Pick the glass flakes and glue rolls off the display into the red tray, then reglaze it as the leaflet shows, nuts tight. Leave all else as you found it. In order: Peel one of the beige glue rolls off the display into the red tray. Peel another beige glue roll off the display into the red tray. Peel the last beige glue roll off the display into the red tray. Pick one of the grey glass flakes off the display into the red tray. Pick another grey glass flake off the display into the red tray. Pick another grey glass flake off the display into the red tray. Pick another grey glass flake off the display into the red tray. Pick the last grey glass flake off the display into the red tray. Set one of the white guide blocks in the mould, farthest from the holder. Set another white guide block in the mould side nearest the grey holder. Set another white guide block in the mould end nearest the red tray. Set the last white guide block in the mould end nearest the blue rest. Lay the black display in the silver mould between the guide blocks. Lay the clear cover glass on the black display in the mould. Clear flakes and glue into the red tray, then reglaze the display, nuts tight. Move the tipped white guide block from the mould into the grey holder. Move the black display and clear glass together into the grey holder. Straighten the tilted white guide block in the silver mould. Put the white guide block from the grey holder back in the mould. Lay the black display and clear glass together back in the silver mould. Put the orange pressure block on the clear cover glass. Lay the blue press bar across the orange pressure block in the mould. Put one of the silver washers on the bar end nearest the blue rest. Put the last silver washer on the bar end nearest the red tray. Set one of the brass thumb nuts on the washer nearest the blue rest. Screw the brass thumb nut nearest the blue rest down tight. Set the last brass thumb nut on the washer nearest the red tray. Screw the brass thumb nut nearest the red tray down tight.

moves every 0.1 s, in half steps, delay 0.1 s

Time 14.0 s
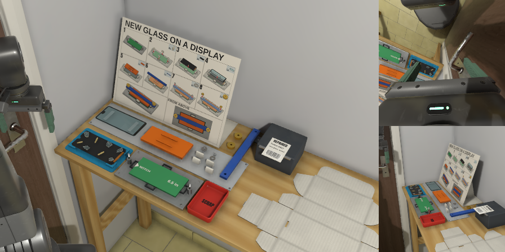C544 R400711458500600500400500498110e415615375

hold
R511502507500504500500
R528506521500512500500
R545514534500522500500
R560520544500530500460
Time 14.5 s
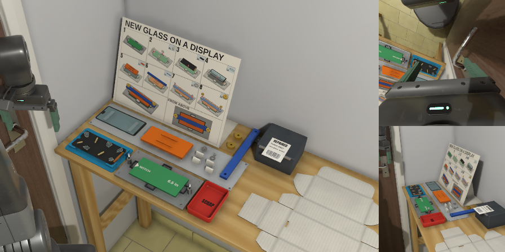C544 R406713462500600500400500507110e413615379

R569526550500532500460
R569532550500532500460
R566538549502534499460
R563544544501534497460
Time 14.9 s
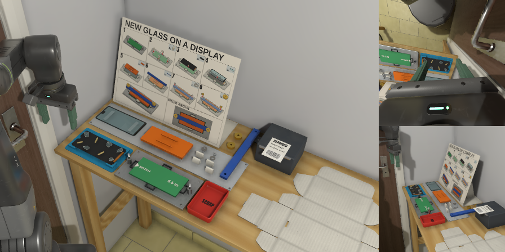C544 R421720473499600500405499532070e411615393

R558554540499534498460
R553562539502534499460
R544570532502534499476
R536574525502532499500
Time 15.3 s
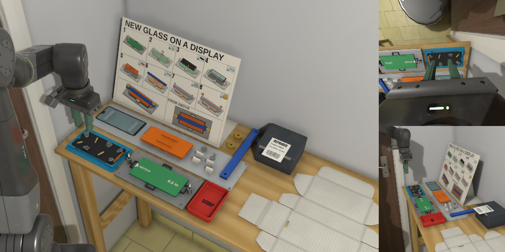C544 R432733482500600500417500555020e413618411

R527580519500532500500
R520584514500534500500
R511576507502530499500
R505560501502522499500
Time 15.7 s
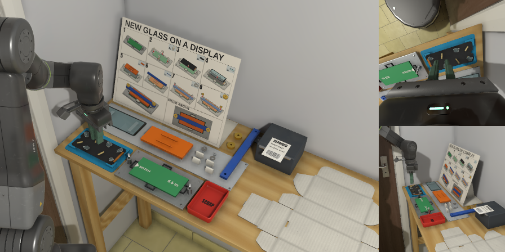C544 R437751485500600500433500574014e415624427

R502536499502514499500
R499514498
R499502498
R499498498500500500500
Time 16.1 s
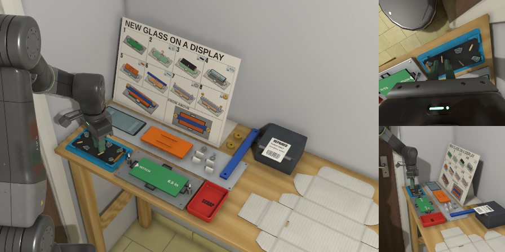C544 R437756485500600500437500578014e416625431

hold
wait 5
R499510498
R500522500
R500526500
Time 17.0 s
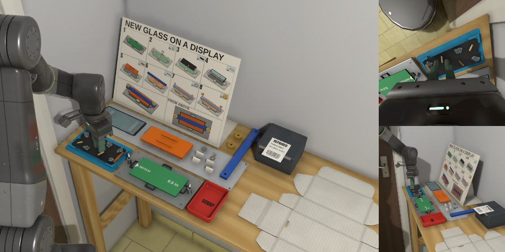C544 R437758485500600500437500578014e416626433

R502522499
R499514498500502500500
R499508498
hold
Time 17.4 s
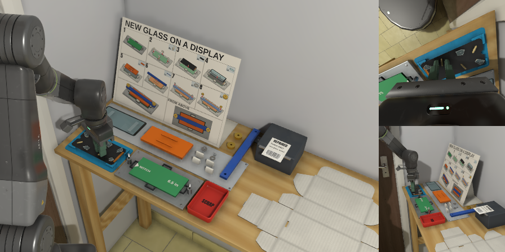C544 R437762485500600500438500578014e416628436

hold
R501498497500500500486
R499500498
hold
hold
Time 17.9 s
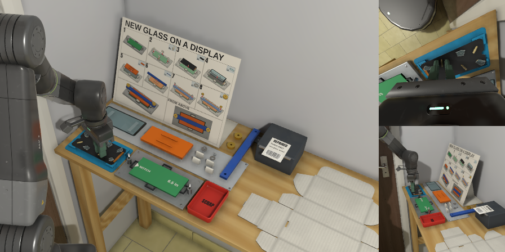C544 R437762486500600500438500578003e416628436

hold
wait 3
R504474495
R511450491
R533442474
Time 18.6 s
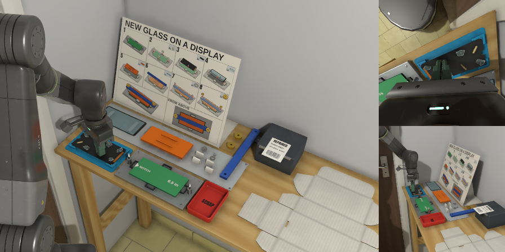C544 R438759485500600500438500578003e416626432

R557448460
R576464448
R584482442
R586494441
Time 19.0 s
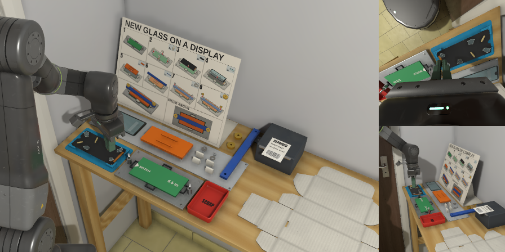C544 R451749476499600500438499578003e422622421

R586500441
R587500440
R587500440
R587500440
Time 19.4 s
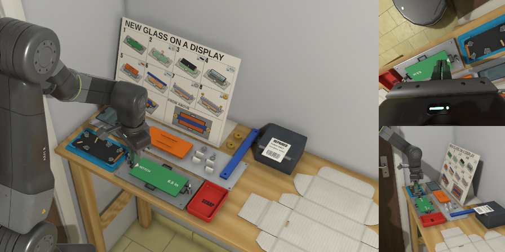C544 R470749463499600500438499579003e430622417

R586500441
R587500442
R588502441
R587502440
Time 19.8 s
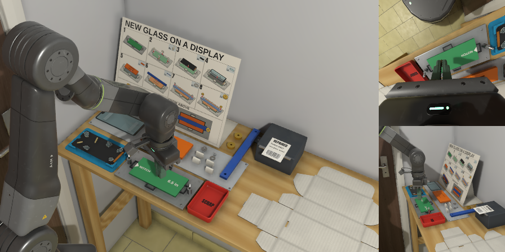C544 R490749450499600500438499578003e439623415

R584508442
R578526447
R566546454
R541554471
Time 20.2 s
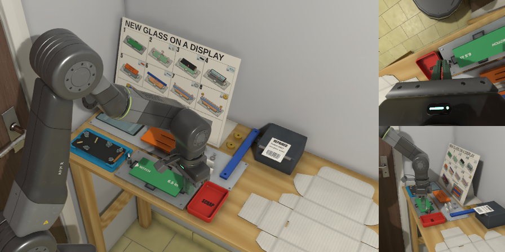C544 R508753438499600500438499578003e452627414

R516550488
R501538497
R497526499500500500510
hold
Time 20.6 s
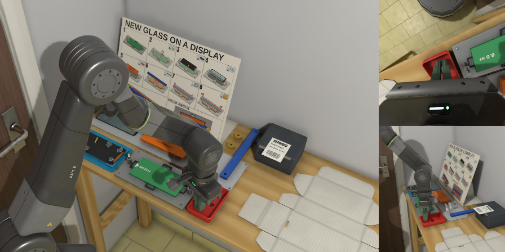C544 R512763436500600500438500578003e459631418

R500502500
hold
R497500499
hold
hold
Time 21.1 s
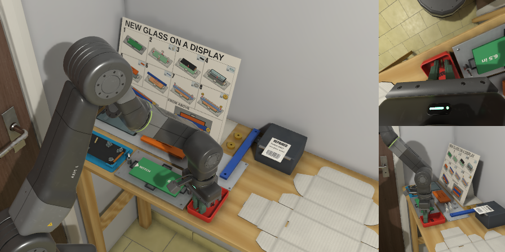C544 R512764436499600500438500578013e459632418

hold
R499482498
R497462502502498499500
R480444514502492499500
R463438528499486498500
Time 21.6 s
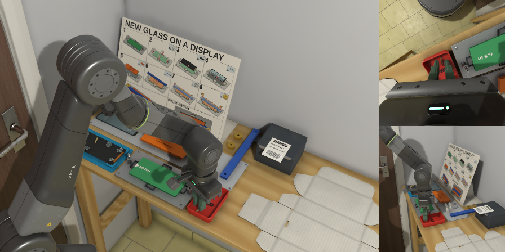C544 R510757437500600501436499577013e454628415

R442452543499482498500
R425472558500482500500
R417488565499482503500
R416496566501480502500
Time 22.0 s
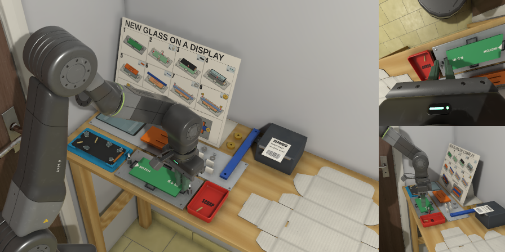C544 R496750449500600500426500567013e441624416

R416500566500480500500
R416500566500482500500
R416500566501482502500
R416500563501480502500
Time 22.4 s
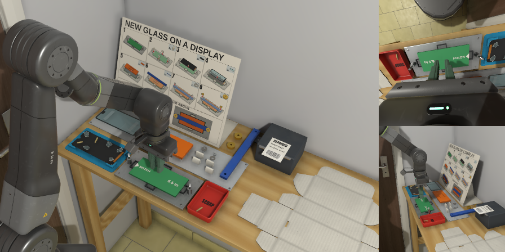C544 R477750463500600499417501556013e432623420

R417500565501480502500
R416500566501482502500
R416500566501482502500
R417500565502480499500
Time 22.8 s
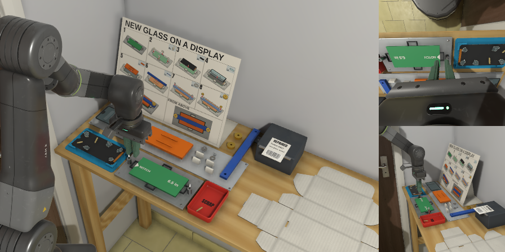C544 R459750478500600499410500543013e425624425

R417498565502480499500
R417498565501480502500
R417502565501480502500
R422508562501482502500
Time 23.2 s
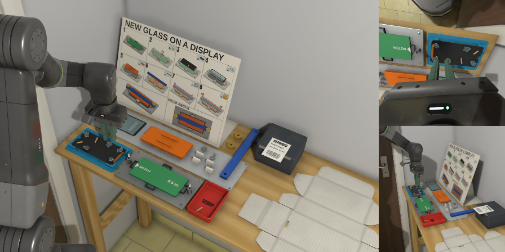C544 R441750492500600500404501529013e417626432

R441522546501486502500
R465534527501488502500
R484524512
hold
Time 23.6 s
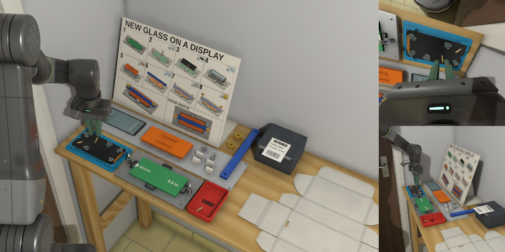C544 R431756500500600500402500520013e413630439

R500500496
R501500497500500500500
R502502499
R501510497
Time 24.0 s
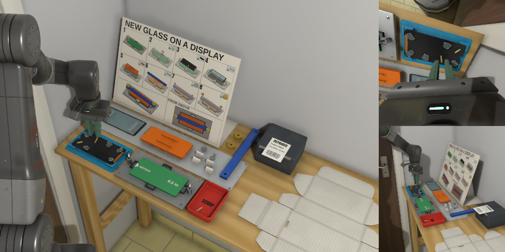C544 R431756500500600500402500520013e413630439

R501520495
R501526497
R501524497500498500500
R501516497
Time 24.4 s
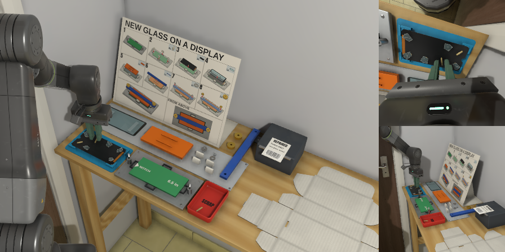C544 R432761499500600499402500520013e413632443

R501506497
hold
hold
R499500498502500499487
hold
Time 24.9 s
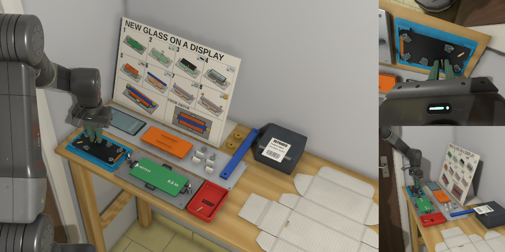C544 R432762499500600500402500519013e413632443

R499498498500500500500
R500498500
hold
hold
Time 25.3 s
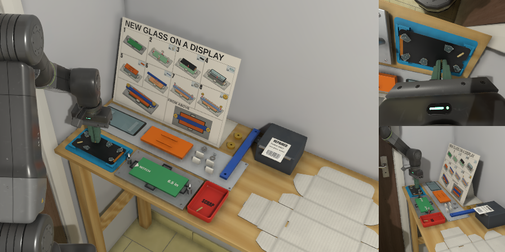C544 R432763499500600500402500519003e413632443

hold
R504474495500498500500
R512450488500494500500
R537440472500490500500
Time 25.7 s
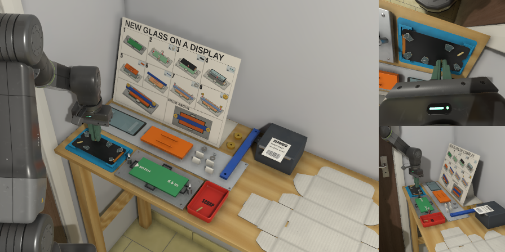C544 R433757498500600500401500517003e414630439

R562446455500488500500
R578464443500488500500
R585484439500486500500
R587496435499486498500
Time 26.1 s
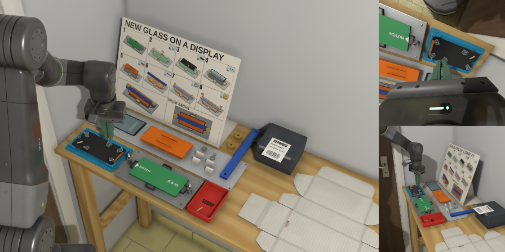C544 R449749487499600500400499507003e421625429

R589500434499486498500
R589500434499486498500
R588498437499486498500
R588498437499486498500
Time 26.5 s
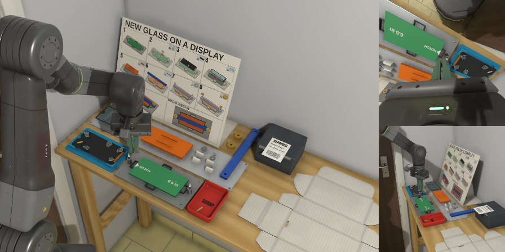C544 R469749473500600500400500497003e429624423

R587500435500486500500
R587500435500486500500
R588500437499486498500
R588500437499486498500
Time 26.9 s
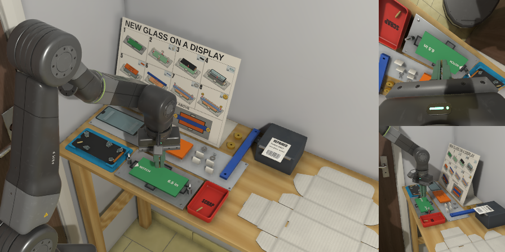C544 R488749459499600500401499486003e438624419

R588498437501486497500
R587500435499486498500
R586506438499486498500
R581524441499486498500
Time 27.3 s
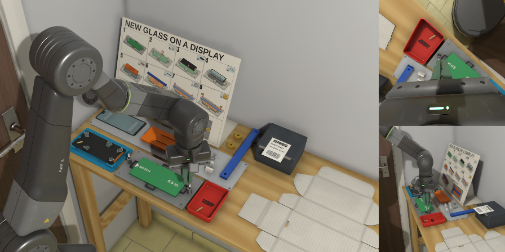C544 R508750445499600500403499475003e449626416

R571542447499486498500
R544552468499490498500
R518552487499494498500
R503540498
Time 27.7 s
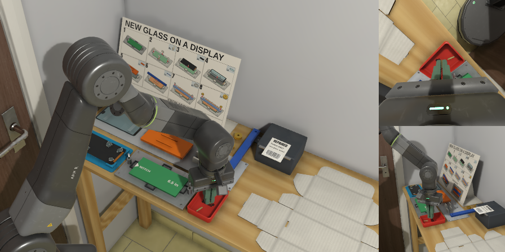C544 R519761438500600500405500467003e460633418

R499526498502498499510
R497512499
R497504499500500500500
hold
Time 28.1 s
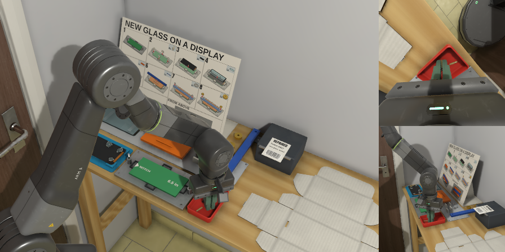C544 R519764438500600500406500467013e463634419

hold
hold
R498482501
R495462503500496500500
R480444509501486502500
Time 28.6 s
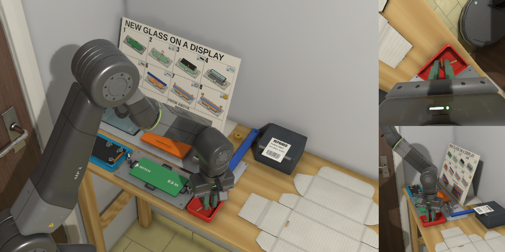C544 R519761438500600500406500466013e460632418

R461436520499478503500
R436450537500472504500
R417472548500468504504
R410488552500468504500
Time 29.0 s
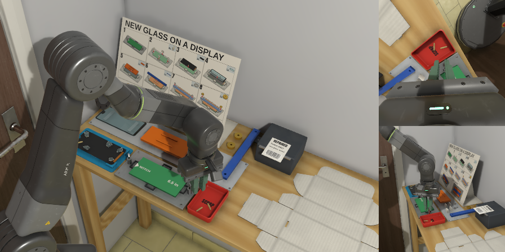C544 R506750446497600500415498447013e448626416

R408496553501468506500
R408498553501468506500
R407498554503468505500
R407500554503468505500
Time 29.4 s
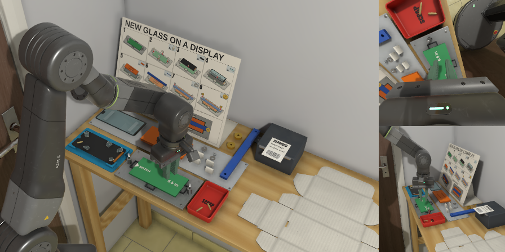C544 R486750458494600499431495428017e438624419

R408500553503468505500
R409498555503468505500
R408498553503468505500
R407500554503468505500
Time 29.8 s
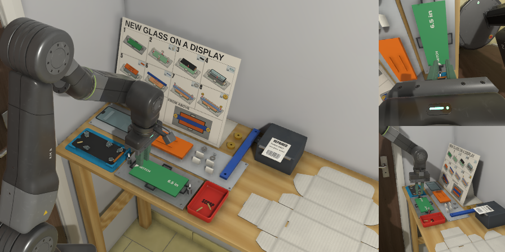C544 R466750470491600499451494413017e430623422

R407500554504468507500
R408500553504470507500
R408498553506470506500
R409498555506468506500
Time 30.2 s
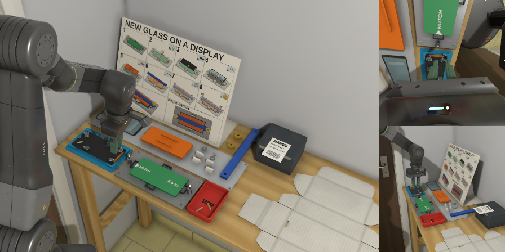C544 R445750482487599499473495404017e422624427

R409500555506468506500
R408502553506468506500
R414508550506470506500
R433522537505474504500
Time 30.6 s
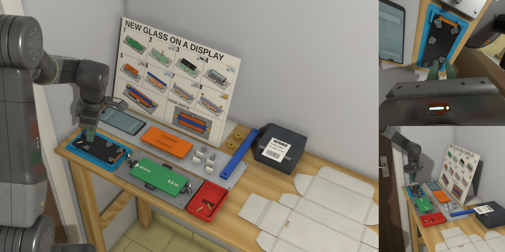C544 R426751494484599499497498400017e415626433

R457534521505480504500
R480524509504490502500
hold
hold
